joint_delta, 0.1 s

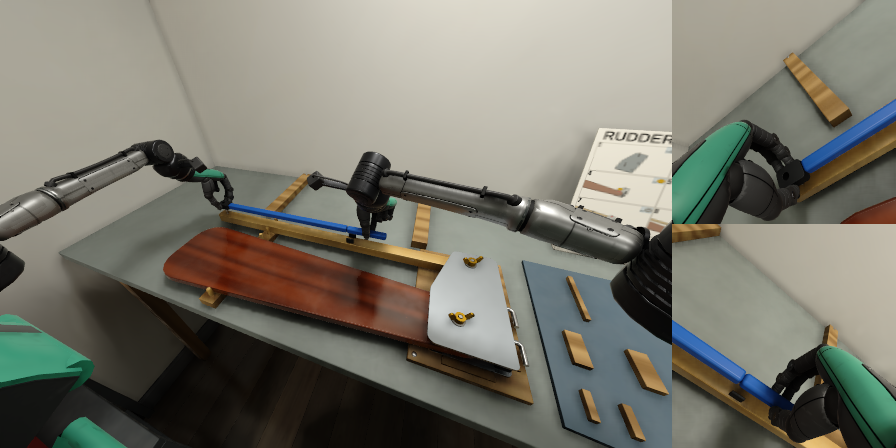R joints 96 3 -91 78 53 -79 78, 559 120 85, 0 0 -100, 100 2 0, 11, tips 16 32 124, 24 58 125, 7 58 125, -10 42 56, -22 41 51. L joints 81 78 -73 68 95 -53 -13, 558 575 83, 0 -1 -100, -100 -1 0, 19, tips 15 -30 124, 23 -63 126, 6 -63 125, -10 -43 56, -22 -42 51. Torso joints 240. Base. Head 21 31. Camera 142 32 443, 72 30 -62, 35 -94 -5

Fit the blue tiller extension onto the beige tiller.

R497499498498497502501489t502521493i498490497m499489495r500500500l500500500 L496501499501502505499485t502480493i498511497m500510496r500500500l501501501 B500500500
